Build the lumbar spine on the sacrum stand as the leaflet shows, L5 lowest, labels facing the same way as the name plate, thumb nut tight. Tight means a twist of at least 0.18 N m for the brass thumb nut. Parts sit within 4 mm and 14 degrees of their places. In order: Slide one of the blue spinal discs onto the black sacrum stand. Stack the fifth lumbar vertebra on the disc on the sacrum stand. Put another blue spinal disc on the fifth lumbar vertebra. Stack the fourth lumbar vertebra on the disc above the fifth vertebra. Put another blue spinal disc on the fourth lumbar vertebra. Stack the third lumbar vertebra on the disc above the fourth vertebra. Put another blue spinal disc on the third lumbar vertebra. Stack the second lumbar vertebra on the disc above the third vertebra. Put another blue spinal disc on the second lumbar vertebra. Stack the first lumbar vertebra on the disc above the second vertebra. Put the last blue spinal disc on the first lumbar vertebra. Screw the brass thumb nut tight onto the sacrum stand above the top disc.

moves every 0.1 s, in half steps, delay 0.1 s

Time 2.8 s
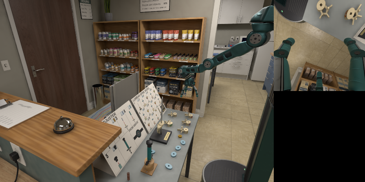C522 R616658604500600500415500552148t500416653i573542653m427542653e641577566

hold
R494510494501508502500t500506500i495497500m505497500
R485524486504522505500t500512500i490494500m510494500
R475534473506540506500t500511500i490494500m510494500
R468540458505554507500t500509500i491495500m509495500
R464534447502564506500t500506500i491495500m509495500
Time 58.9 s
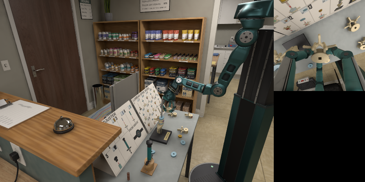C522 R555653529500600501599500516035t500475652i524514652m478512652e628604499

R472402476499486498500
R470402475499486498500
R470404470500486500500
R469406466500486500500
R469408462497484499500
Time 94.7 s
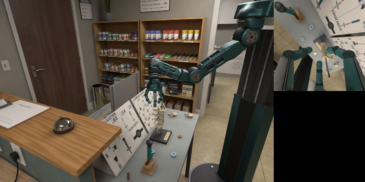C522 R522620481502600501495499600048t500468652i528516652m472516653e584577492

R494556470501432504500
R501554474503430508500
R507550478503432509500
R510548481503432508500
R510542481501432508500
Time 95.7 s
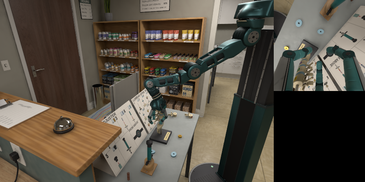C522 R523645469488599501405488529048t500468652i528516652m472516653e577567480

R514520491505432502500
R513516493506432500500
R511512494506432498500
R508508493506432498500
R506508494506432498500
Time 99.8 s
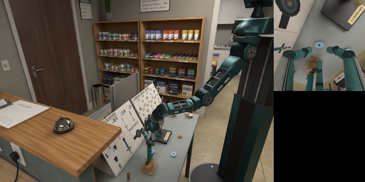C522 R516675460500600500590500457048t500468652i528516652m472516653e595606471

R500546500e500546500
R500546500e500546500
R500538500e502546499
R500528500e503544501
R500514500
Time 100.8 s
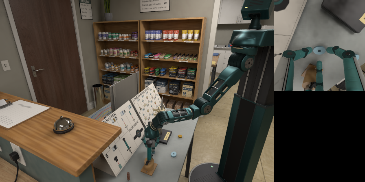C522 R516687460500600500590500457048t500468652i528516652m472516653e595621471

R500528500
R500534500
R500530500
R500524500
R500518500
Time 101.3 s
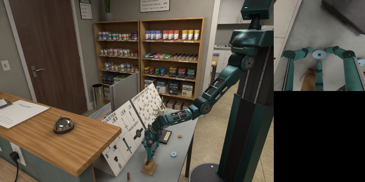C522 R516695460500600500590500457048t500468652i528516652m472516653e593620470

R500510500
hold
hold
Rt500502500i499499500m502499500
Rt500504500i497498500m504498500
Rt500505500
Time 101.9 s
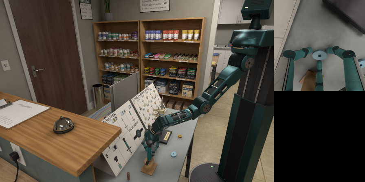C522 R516695460500600500590500457045t500470652i527516652m473515652e593619470

Rt500505500i497498500m504498500
Rt500505500i497498500m504498500
Rt500505500i497498500
Rt500505500i497498500m504498500
Rt500501500i501500500m500500501
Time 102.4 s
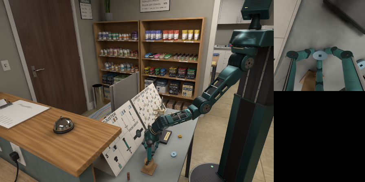C522 R516695460499600500590501457036t500476653i524514652m477513652e593619470

Rt500503499i496498499m504498499
Rt500506497i492495497m508495496
Rt500509496i489494495m511494495
Rt500508497i490494496
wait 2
R503502501
R503492501e502488499
R502474499e502472499
R500454500e504462501
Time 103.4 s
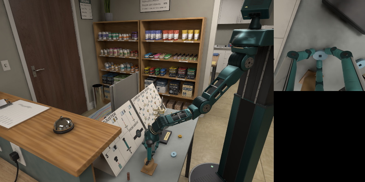C522 R516693460500600500590500457033t500477652i522513652m478513652e593617470

R502448499e504462501
R503454501e503460501
R500456500e502458499
R500458500e500458500
R500460500e500458500
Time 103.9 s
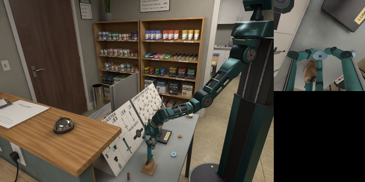C522 R517682460500600500590500457033t500477652i522513652m478513652e594609470

R500460500e500456500
R500456500e500456500
R500458500e500456500
R500468500e497454499
R500482500e496464499
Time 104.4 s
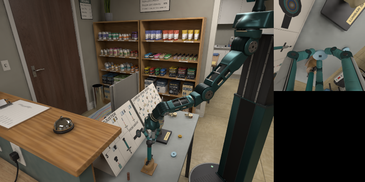C522 R517670460500600500590500457033t500477652i522513652m478513652e593595470

hold
hold
hold
hold
R504500499500506500500
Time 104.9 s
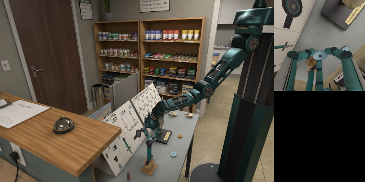C522 R517670460500600500590500457033t500477652i522513652m478513652e593593470

R508500497500516500500
R514500497500528500500i490496496m511495496
R518500498502536499500i490496496m511495496
R520500497502540499500i490496496m511495496
R520500497502540499500i490496496m511495496
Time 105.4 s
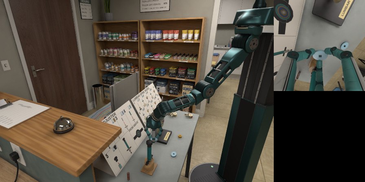C522 R520670459500600500579500439033t500477652i522513651m478513652e594593468

R523502498500540500500i490496496m511495495
R522502501500540500500i490496496m511495495
R522502501500540500500i490496496m511495495
R520500501500540500500i490496496m511495496
R522500501500540500500i490496496m511495496
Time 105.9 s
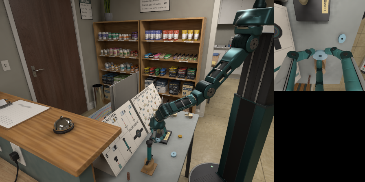C522 R526670459500600500549500413033t500477652i522513651m478513652e593592465

R520500501500540500500i490496496m511495496
R520502501501540497500i490496496m511495496
R520500503501540497500i490496496m511495496
R520500503500538500500i490496497m511495496
R521502505500538500500i490496497m511495496
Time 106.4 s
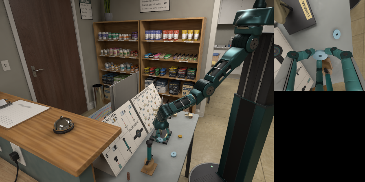C522 R531671459500600500515501401033t500477652i522513651m478513652e591589464

R521502505500540500500i490496497m511495496
R518498504500540500500i489496496m511495496
R518500504499540498500i489496496m511495496
R517500505499540498500i489497496m511495496
R515500505500540500500i489497496m511495496
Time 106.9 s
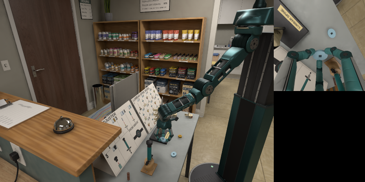C522 R536671460500600500479500402033t500477652i522513652m478513652e589587464

R517500505500540500500i489497496m511495496
R515498505500540500500i489497496m511495496
R513498506498540501500i489497496m511495496
R510498505498540501500i489497496m511495496
R510500505497540499500i489497496m511495496
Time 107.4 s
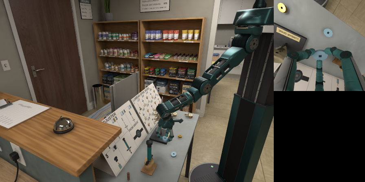C522 R539671462499600500449499414033t500477652i522513652m478513652e587586465

R508498504498540501500i489497496m511495496
R508500506500540500500t500506498i489497496m511495496
R506500506500538500500i489497496m511495496
R504496505498538501500i489497496m511495496
R501496504498540501500i489497496m511495496
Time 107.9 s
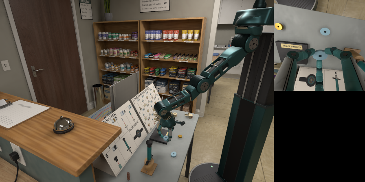C522 R541671463498600500420498440033t500477652i522513652m478513652e585584469

R499498504498540501500i489497496m511495496
R497496503498540501500i489497496m511495496
R497496503498540501500i489497496m511495496
R495494504498540501500i489497496m511495496
R493494505498538501500i489497496m511495496
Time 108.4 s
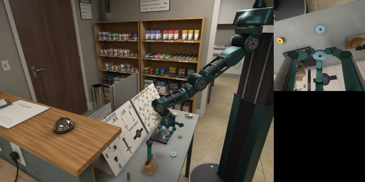C522 R540670464497600499404497473033t500477652i522513652m478513652e582582472

R491492503498540501500i489497496m512495496
R491490503498540501500i489497496m512495496
R491486503498540501500i489497495m512495495
R489484504499540498500i489497496m512495495
R487482505499540498500i489497496m512495495
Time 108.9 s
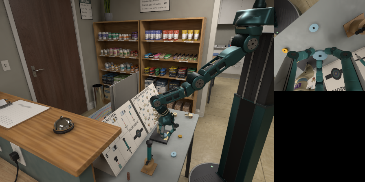C522 R537667465497600499400497509033t500477652i522513651m478513652e581581476

R484480503499538498500i489497496m512495495
R485480505499538498500i489497496m512495495
R482476504499540498500i489497496m512495495
R483476506499540498500i489497496m511495495
R481474507499540498500i489497496m511495495
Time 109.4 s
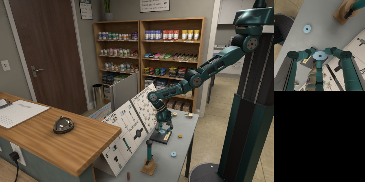C522 R534662466499600500408499540033t500477652i522513651m478513652e580580479

R481472507499540498500i489497496m511495495
R481470507499540498500i489497496m512495495
R481468507499540498500i489497496m512495495
R481466507500540500500i489497496m512495495
R482464509500540500500i489497496m512495495
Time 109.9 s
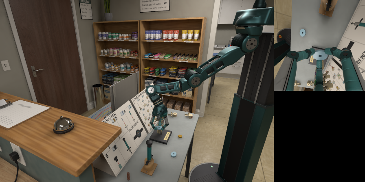C522 R529654468500600500429500570033t500477652i522513651m478513652e580581483

R485462512498540501500i489497496m512495495
R485458512498540501500i489497496m512495495
R488456513499540498500i489498496m512495495
R488452513500540500500i489498496m512495495
R492452513500540500500i489498496m512495495
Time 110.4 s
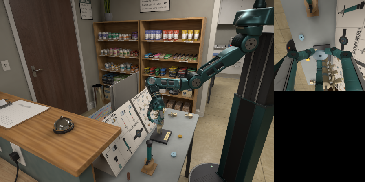C522 R525642471500600500462501592033t500477652i522513651m478513652e584586487

R495450517500540500500i489498496m512495495
R498448518500540500500i489498496m512495495
R500446519500540500500i489498496m512495495
R502450518500536500500i489498496m512495495
R500468513500524500500i489498496m512495495
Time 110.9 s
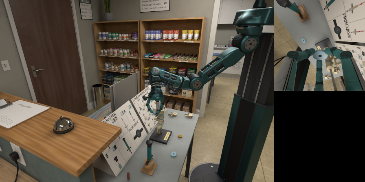C522 R524628475500600499496501600033t500477652i522513651m478513652e587589490

Ri489498496m512495495
Ri489498496m512495495
Ri489498496m512495495
R500496500500502500500i489498496m512495495
R503478509500516500500i489498496m512495495
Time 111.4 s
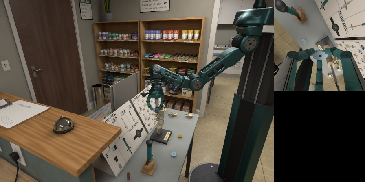C522 R524627476500600499501501600033t500477652i522513651m478513652e587589490

R506460517500530500500i489498496m512495495
R510450522500538500500i489498496m512495495
R511450526500540500500i489498496m512495495
R514454527500540500500i489498496m512495495
R516458526500540500500i489498496m512495495
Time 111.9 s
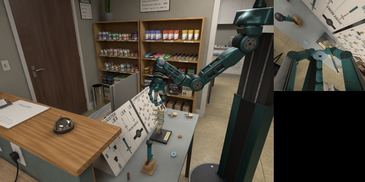C522 R526615482499600499532501595033t500477652i522513651m478513652e589591493

R519462529500540500500i489498496m512495495
R522468531500540500500i489498496m512495495
R526474531501540502500i489498496m512495495
R529480532503540501500i489498496m512495495
R532490535502540499500i489498496m512495495
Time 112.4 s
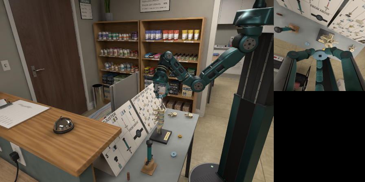C522 R532608489498600500561502579033t500477652i522513651m478513652e592594495

R532500537499538498500i489498496m512495495
R531508534499534498500i489498496m512495495
R527510529501526497500i489498496m512495495
R519510519501518497500i489498496m512495495
R513508512499512498500i489498496m512495495
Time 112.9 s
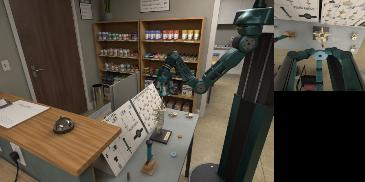C522 R540609498499600500582501557033t500477652i522513651m478513652e599599498

Ri489498496m512495495
Ri489498496m512495495
Ri489498496m512495495
Ri489498496m512495495
R498500501i489498496m512495495
R489504506i489498496m512495495
R483508510502498499500i489498496m512495495
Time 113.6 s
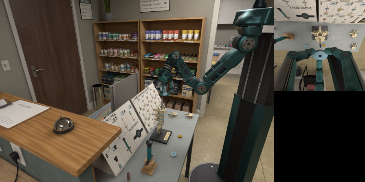C522 R540609498500600500583500555033t500477652i522513651m478513652e599599498

R483512510i489498496m512495495
R486514507i489498496m512495495
R493514505i489498496m512495495
R498512501i489498496m512495495
R500508500i489498496m512495495
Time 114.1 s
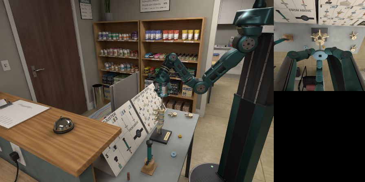C522 R537612500500600500583500556033t500477652i522513651m478513652e599599499

R500508500i489498496m512495495
R500510500i489498496m512495495
R500512500i489498496m512495495
Ri489498496m512495495
Ri489498496m512495495
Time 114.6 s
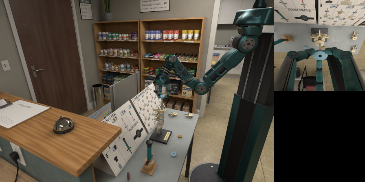C522 R537615500500600500583500556033t500477652i522513651m478513652e601600498

Ri489498496m512495495
Ri489498496m512495495
R500502500i489498496m512495495
R500508500i489498496m512495495
R502516499i489498496m512495495
R502522499i489498496m512495495
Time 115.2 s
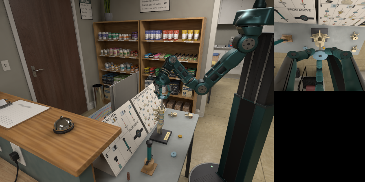C522 R537617500500600500583500556033t500477652i522513651m478513652e601601498

R500524500i489498496m512495495
R500536500i489498496m512495495
R500550500i489498496m512495495
R500558500t500506498i489498497m512495495
R500556500i489498496m512495495
